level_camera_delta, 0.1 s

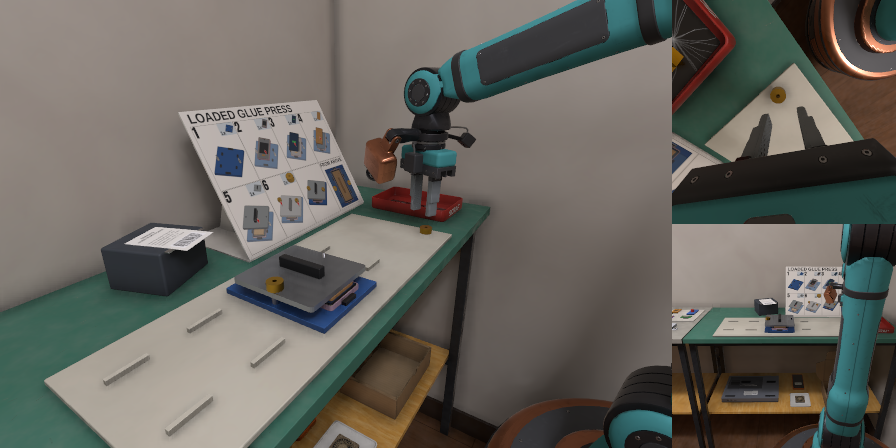R 176 251 743, -1 100 -1, 47 0 -88, 36. Camera 321, 0 36 93, 100 1 0

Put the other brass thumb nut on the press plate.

R513515514501489499500
